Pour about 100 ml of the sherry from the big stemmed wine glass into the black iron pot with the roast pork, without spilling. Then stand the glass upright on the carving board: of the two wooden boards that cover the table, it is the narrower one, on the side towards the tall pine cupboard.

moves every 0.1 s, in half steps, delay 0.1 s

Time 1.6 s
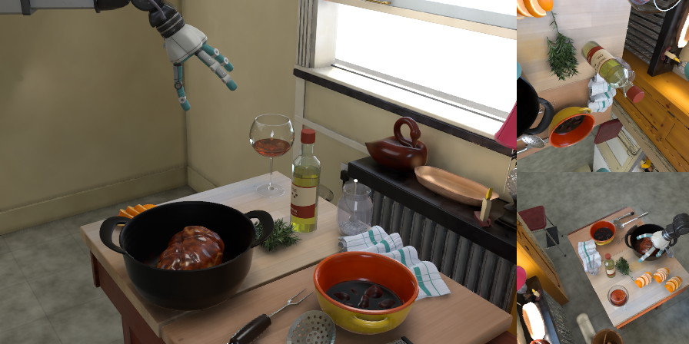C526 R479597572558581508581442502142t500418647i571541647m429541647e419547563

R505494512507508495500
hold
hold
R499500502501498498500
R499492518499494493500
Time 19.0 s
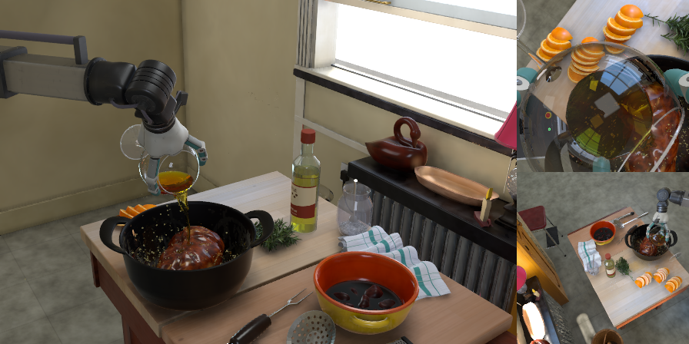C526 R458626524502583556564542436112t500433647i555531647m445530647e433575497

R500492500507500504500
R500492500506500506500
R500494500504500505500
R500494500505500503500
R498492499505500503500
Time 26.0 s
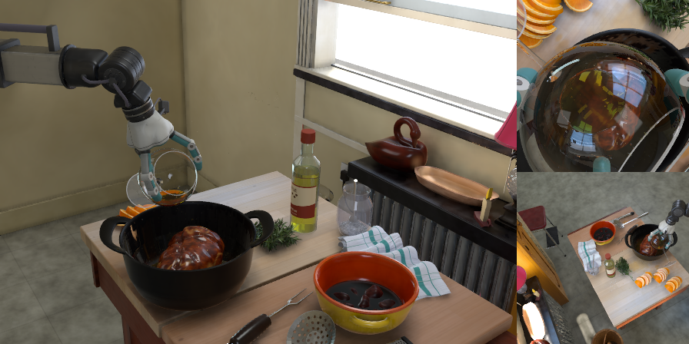C526 R456633527530594513569488429112t500433647i555531647m445530647e414575521

R476486542469500478500
R477482544469500478500
R481478546471500479500
R484472548471498479500
R490468550471498479500
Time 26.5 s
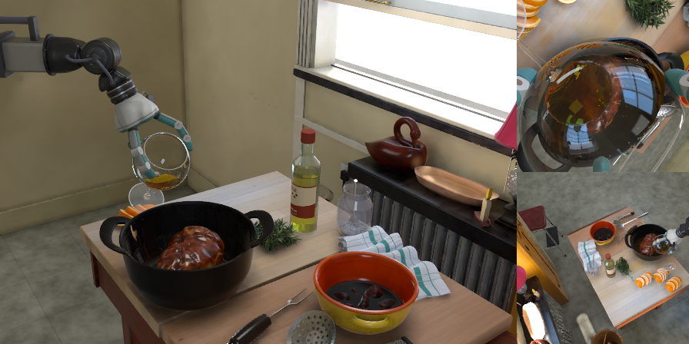C526 R451628538548587487564455437112t500433647i555531647m445530647e398575543

R496464551471498479500
R510458552471498479500
R522454551472498477500
R537452544472496477500
R551450536472492477500
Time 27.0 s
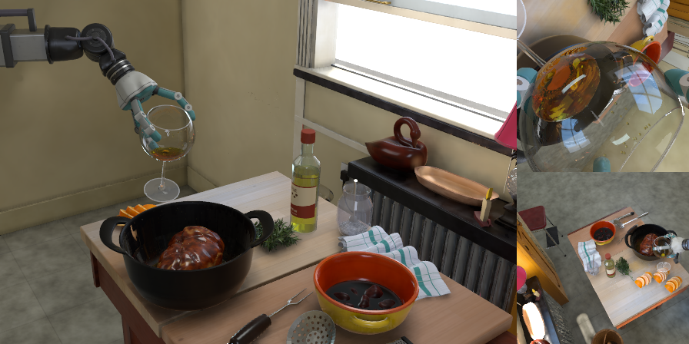C526 R454617552565568466553428455112t500433647i555531647m445530647e390575565

R570450526472490477500
R582452517474488481500t500527499i465481495m535481495
R594466505482484487500
R601480493491480492500
R603490480498480496500
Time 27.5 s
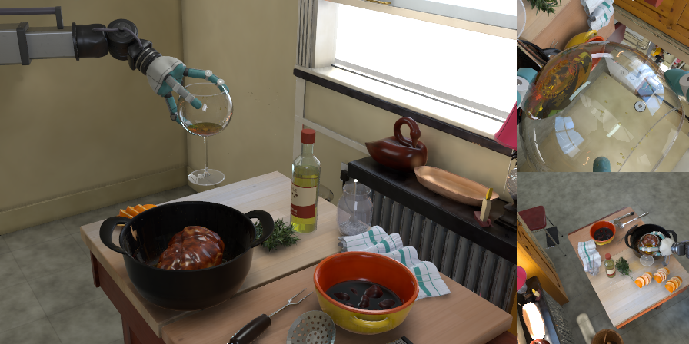C526 R476605556578549462544413478112t500433647i555531647m445530647e401575574

R601494472500478496500
R599494464500478496500
R597492458500478496500
R595492455498478496500
R592492451498478496500
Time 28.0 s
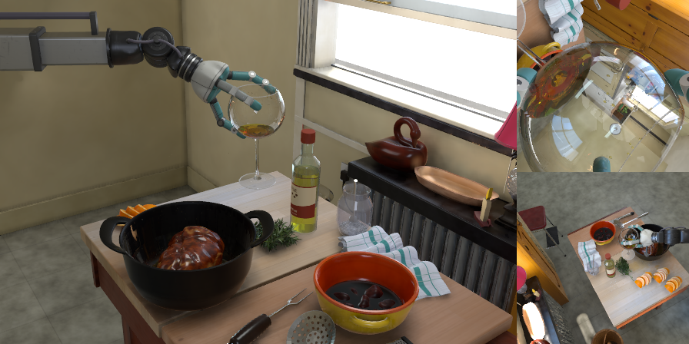C526 R504603547586546478544411488112t500433647i555531647m445530647e424575560

R591492446500482496500
R588494442500484496500
R586494438499486497500
R581496438499490497500
R566498448
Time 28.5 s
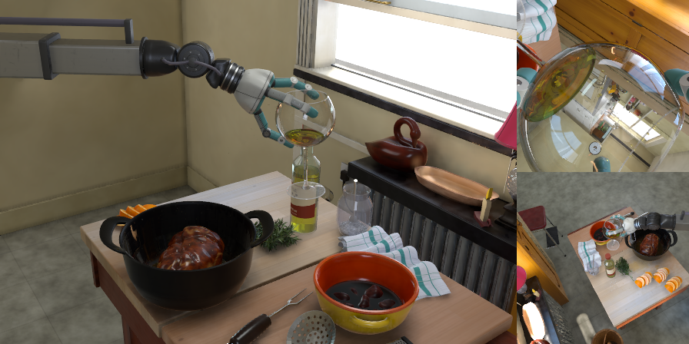C526 R529601531590543491543410495112t500433647i555531647m445530647e446575539

R544498463498498499500
R520498481
R504498493
hold
hold
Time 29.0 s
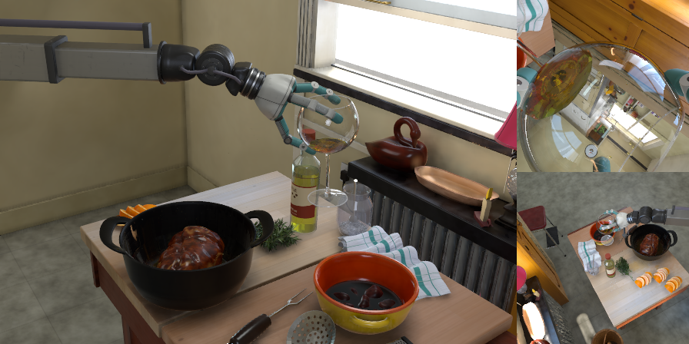C526 R537601524590542492542409496112t500433647i555531647m445530647e456575531

hold
hold
R500502500
R500510500e500512500
R500522500e500524500
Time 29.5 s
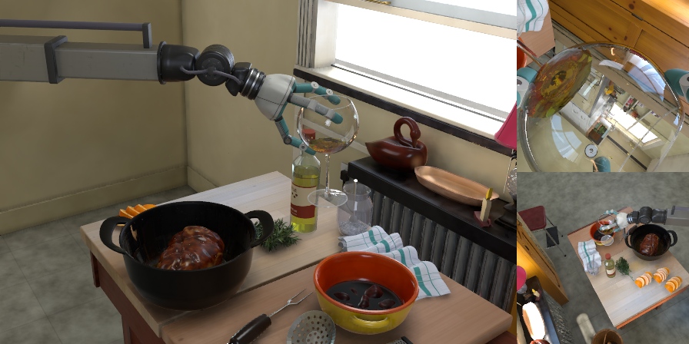C526 R537602525590542492542409497112t500433647i555531647m445530647e456575531

R500534500e500534500
R500544500e501540498
R500554500e503544499
R498556499e503544499
R498550499e500544500
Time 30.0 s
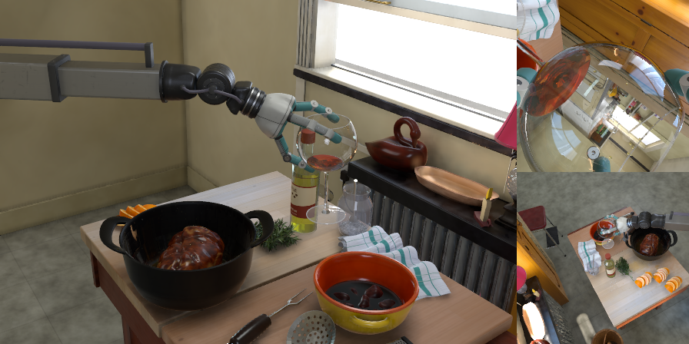C526 R537613525590544492543410496112t500433647i555531647m445530647e456585531

R498548499e500544500
R500548500e500544500
R500550500e500544500
R499548502e500544500
R499548502e500544500
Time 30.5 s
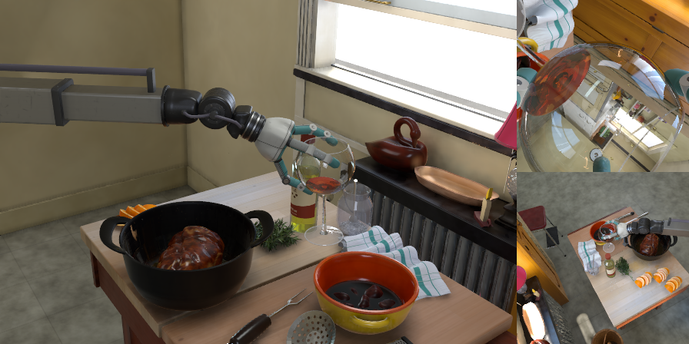C526 R537625524590544492544410496112t500433647i555531647m445530647e457597531

R498550499e500544500
R498548499e501544498
R500546500e500544500
R500546500e500544500
R500540500e498544499
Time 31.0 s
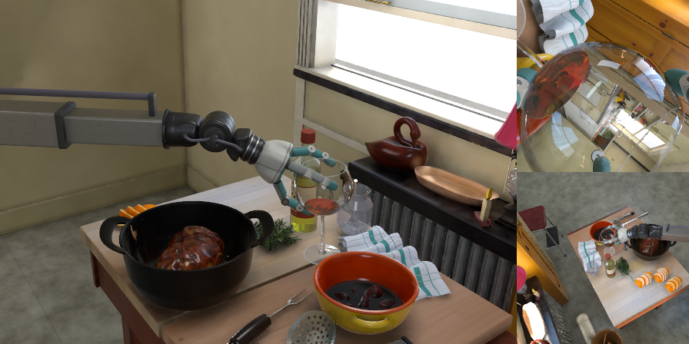C526 R537638525590544492543410496112t500433647i555531647m445530647e456610531

R498528499e496536500
R498514499e498518499
hold
R500498500
hold
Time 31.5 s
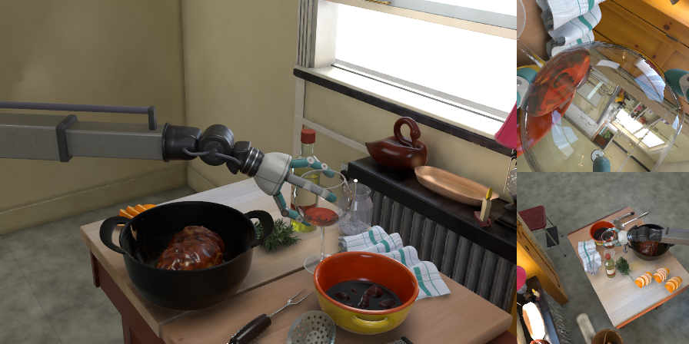C526 R537643524590542492542409497112t500433647i555531647m445530647e456617531

hold
hold
hold
R502498497
R507498492
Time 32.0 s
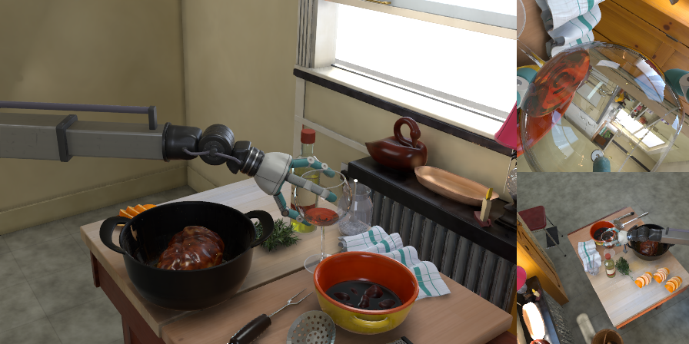C526 R537643524590542492542409497112t500433647i555531647m445530647e456617531

R508498491
R507498492
R507498492
R507500492502502501500
R508500493
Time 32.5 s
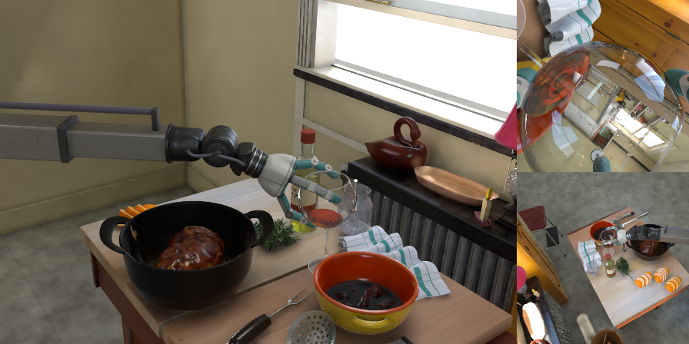C526 R539643522590542492542409496112t500433647i555531647m445530647e458617529

R508502493
R508502493501500503500
R508504493
R507504495
R507504495501502503500
